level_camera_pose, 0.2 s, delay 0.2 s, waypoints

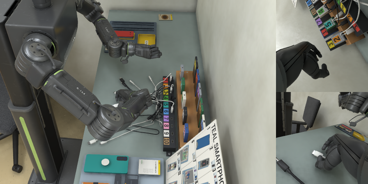R -88 1097 1014, -41 91 6, -29 -20 94, 11, tips 14 23 91, 14 56 92, 5 36 62, -8 34 55, -17 33 50. L 101 944 1210, 85 14 51, -53 18 83, 13, tips 14 -22 90, 14 -57 91, 5 -36 62, -8 -34 56, -18 -33 50. Base. Camera 1109, 0 71 71, 100 0 0
R478774504459591506471480594011t500500500i500500500m500500500r500500500l500500500 L525736552585514551447518583013t500500500i500500500m500500500r500500500l500500500 B500500500

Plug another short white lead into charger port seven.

R478776504458590512475476594011t500499500 L525736552585515551447518583014t499501500i500499500m500499500l501500500 B500501500
